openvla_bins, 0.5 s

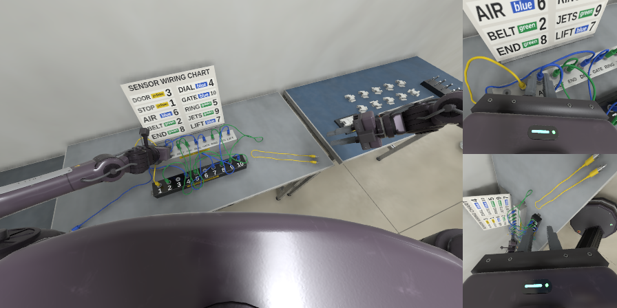R 367 -57 559, -65 17 74, 54 79 29, 28. L -292 -30 698, 6 -26 96, 100 7 -4, 12. Base. Head 0 60. Camera 708, 0 -49 -87

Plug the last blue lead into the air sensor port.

128 128 128 128 128 128 66 128 135 139 128 128 128 0 128 128 128 128 128
